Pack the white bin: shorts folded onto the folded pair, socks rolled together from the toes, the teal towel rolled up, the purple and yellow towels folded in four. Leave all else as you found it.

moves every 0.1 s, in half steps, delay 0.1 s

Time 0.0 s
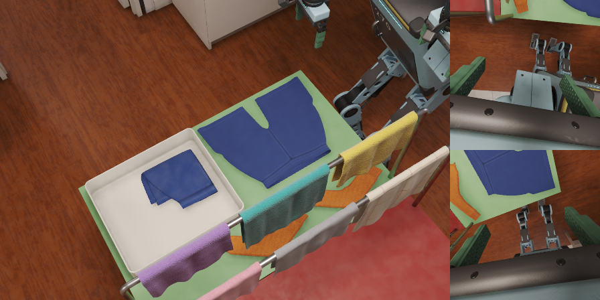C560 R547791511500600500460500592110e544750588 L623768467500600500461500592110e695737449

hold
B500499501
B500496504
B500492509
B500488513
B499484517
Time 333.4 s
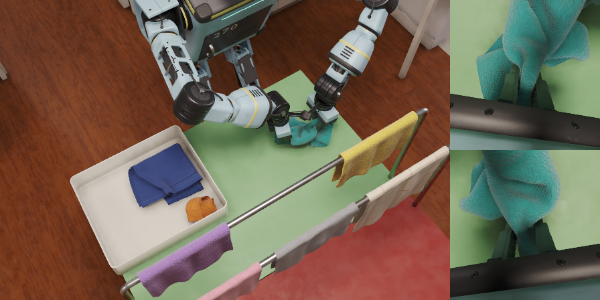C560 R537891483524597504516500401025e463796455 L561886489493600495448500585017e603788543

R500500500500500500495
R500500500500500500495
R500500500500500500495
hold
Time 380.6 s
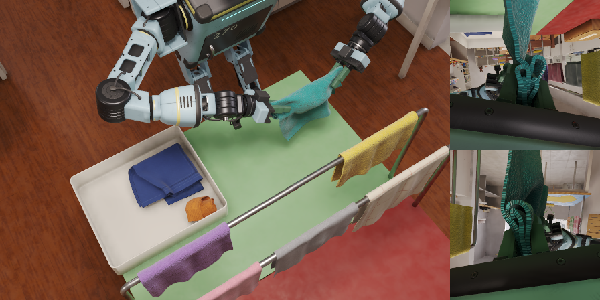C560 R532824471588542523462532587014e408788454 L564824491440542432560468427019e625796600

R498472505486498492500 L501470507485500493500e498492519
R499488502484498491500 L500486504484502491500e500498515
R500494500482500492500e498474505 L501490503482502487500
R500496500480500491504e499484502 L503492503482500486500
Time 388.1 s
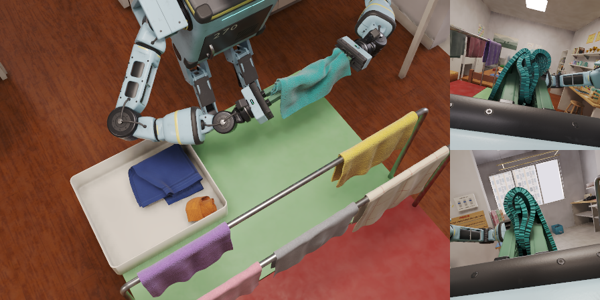C560 R531805475587466536540503408012e407831460 L563805495428466439436497577015e616834603

R497500497e495470491
Re497484497
hold
hold
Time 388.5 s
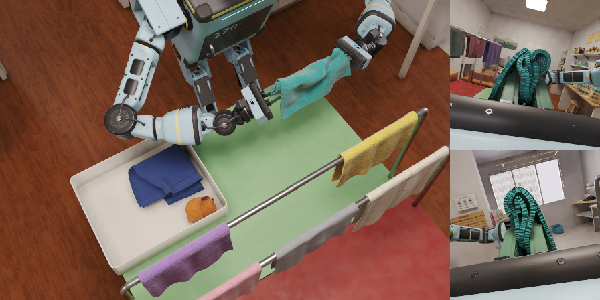C560 R531805475586465537540502408012e407825458 L563805495428466439436497577015e616834603

R497500497487500494500 L504500502488500488500
R498500495474500489500 L505500502477502479500
R498500495468500488504 L505500502473500477500
R497500497466500487500 L505500502471500476500
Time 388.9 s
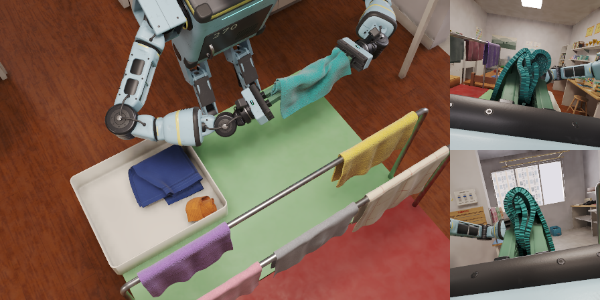C560 R531805475585466540540492409012e407824458 L563805495425466443437508577015e616834602

R496500498467500485500 L504500502471500476500
R497500497467500485500 L504500500471500476500
R495500496467502485500 L504502502471500476500
R497500497467500485500 L504502502473498477500
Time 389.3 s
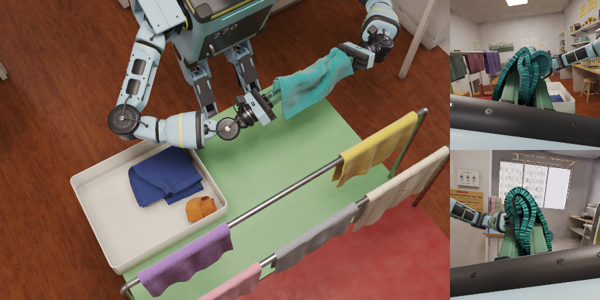C560 R532806475581468549538465414012e410823457 L563805495420468450441535572015e615836598

R497500497467500485500 L505502502473498477500
R497502497467502485500 L505502502471500476500
R495502496467502485500 L504502500471500476500
R495502498467500485500 L504502500471498476500
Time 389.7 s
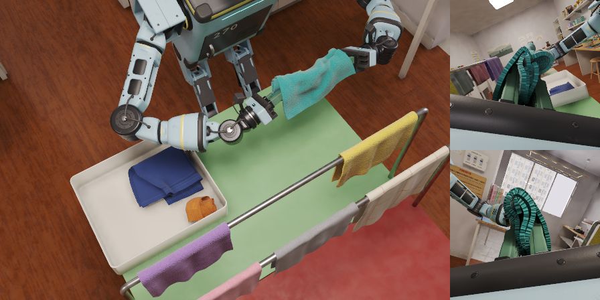C560 R532806475578472555532441425012e412823456 L563806495415472456449559562015e615837595

R497502497465500484500 L504502502471498476500
R497502497465500484500 L505502502471498476500
R497502497466502487500 L506502501471498476500
R495502496466502487500 L504504500471500476500
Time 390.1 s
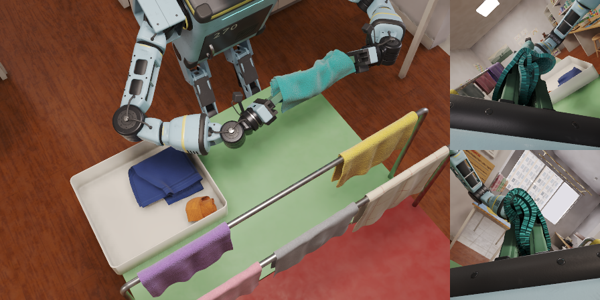C560 R532807475575478562524421443012e414822455 L563807495411479461461579547015e615837592

R495504498467500485500e502486495 L504504502473500477500
R496504498467500485500 L504504502473498477500
R497504497466500487500 L505504502471498476500
R497502497465500486500 L506502501471500476500
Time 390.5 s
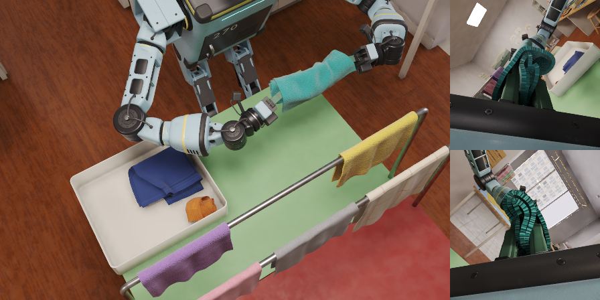C560 R532808475574486566515408464012e415820454 L563808495408487464476593529015e615837589

R497504497465502484500 L504504500471500476500
R495504496469502486500 L504504502473498477500
R495502498481500494500 L504500502482498486500
hold
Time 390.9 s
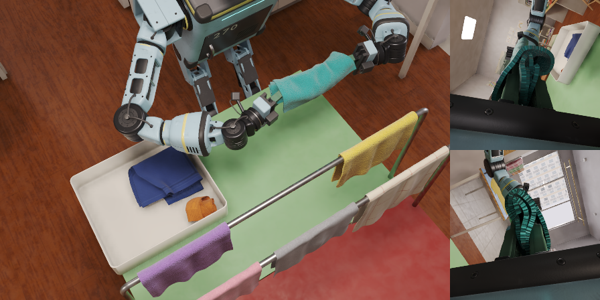C560 R532809475573495568504401489012e416818454 L563810495406496466493599509015e615836587

R497500497498500499500
hold
hold
hold
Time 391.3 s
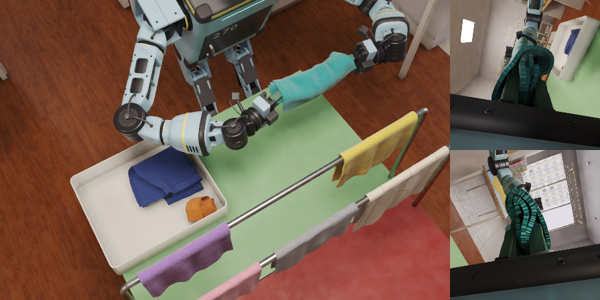C560 R532810475573497569504400492012e416818453 L563810495406497466495600506015e615836587

R496500498485502493500 L505500502490500489500
R495502498471502487500 L505502502479498479500
R495502498466500487500 L504502502473498477500
R495504498466500487500 L504504502471500476500
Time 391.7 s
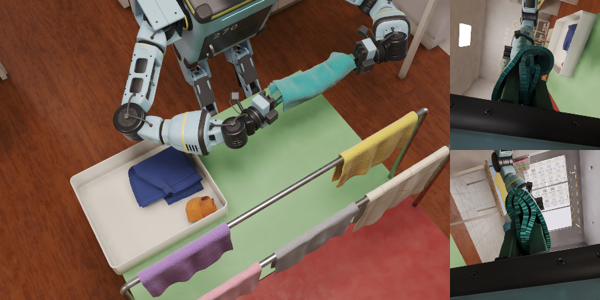C560 R531810475573501568499400503012e416818453 L564810495406502466502600498015e615835586

R496504498465500486500 L505504502471500476500
R497504497465500486500 L505504502472500474500
R497504497465500486500 L504502502472500474500
R495506498466500487500 L504502502471500476500
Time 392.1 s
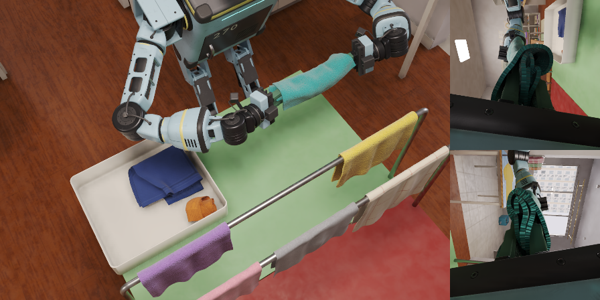C560 R531811475573511567489405528012e416816453 L564812495407512465520595478015e615834586

R495506498466500487500 L504504502471500476500
R496506498465500486500 L504506502472500474500
R497506497465500486500e492480499 L504506502472500474500
R496508498464500488500 L504506502472502474500
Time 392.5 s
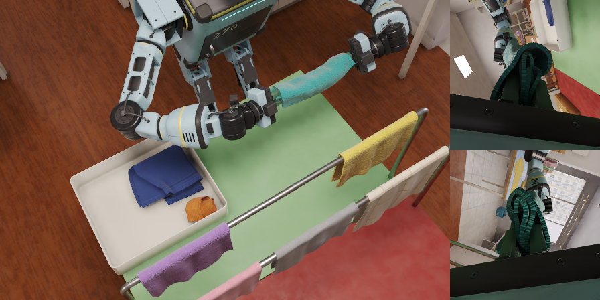C560 R531813475575521563479417552012e415814453 L564813495410521462537583459015e616833586

R496508498464498488500 L504506502472502474500
R496508498466498489500 L502506501472500474500
R496508498466500489504 L502508501472500474500
R496510498464500488500 L503510503473502472500
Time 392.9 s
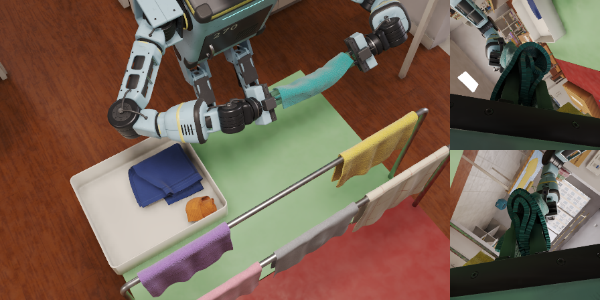C560 R531815475576530557472435571012e413811453 L564815495415530457551564443015e616833587

R498512499464498488500 L501510503473502472500
R498512499464498488500 L502508501473502472500
R498512499464500488500 L502508501473500472500
R496510500466500489500 L501510503474500475500
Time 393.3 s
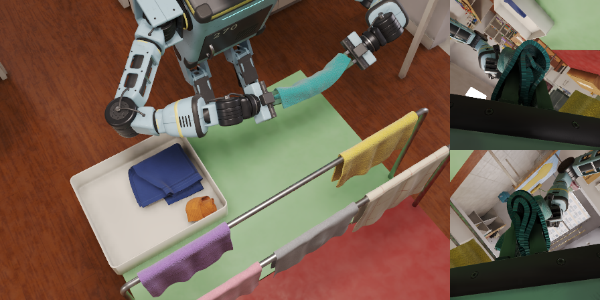C560 R531818475579537549466460585011e412810453 L564818495421538452561540432015e617833590

R496508500471500491500 L501508503479502479500
R498506499478500495500 L502506501485502485500
R498504499 L502502501491500491500
hold
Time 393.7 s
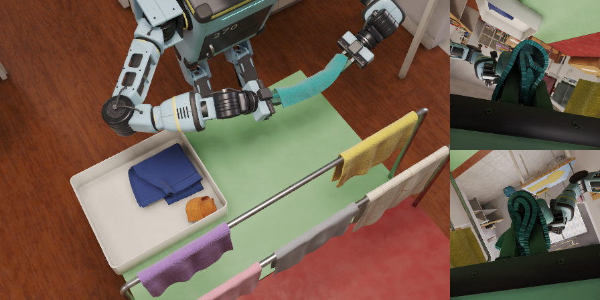C560 R531820475582541540464481591011e410809453 L564820495427542446565519427015e617833592

R498500499498500499500
hold
hold
R498518499499500502500 L500516500501500498500
